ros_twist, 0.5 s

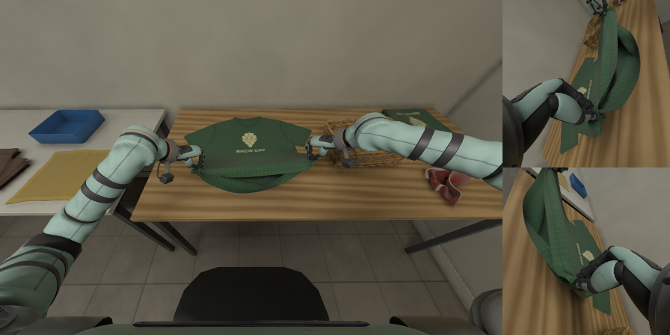R 491 -208 219, 10 2 -99, 65 75 8, 0, tips 12 30 105, 18 41 105, 4 43 106. L 450 171 219, 11 -1 -99, -71 70 -8, 0, tips 12 -32 105, 18 -42 105, 5 -41 105. Base. Head 0 48. Camera 98 -1 648, 63 0 -78, 0 -100 0

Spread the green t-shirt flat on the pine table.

right_twist: {linear: {x: 0.060, y: -0.015, z: 0.153}, angular: {x: 0.06, y: -0.20, z: -0.15}}
right_gripper: {position: 0.000}
right_thumb: {thumb_x: 0.000, thumb_y: 0.000, thumb_z: 0.000}
right_index: {index_x: 0.000, index_y: 0.000, index_z: 0.000}
right_middle: {middle_x: 0.000, middle_y: 0.000, middle_z: 0.000}
left_twist: {linear: {x: -0.010, y: -0.041, z: 0.154}, angular: {x: -0.06, y: -0.19, z: 0.24}}
left_gripper: {position: 0.000}
left_thumb: {thumb_x: 0.000, thumb_y: 0.000, thumb_z: 0.000}
left_index: {index_x: 0.000, index_y: 0.000, index_z: 0.000}
left_middle: {middle_x: 0.000, middle_y: 0.000, middle_z: 0.000}
cmd_vel: {linear: {x: 0.000, y: 0.000}, angular: {z: 0.000}}
head: {pan: 0.00, tilt: 0.00}
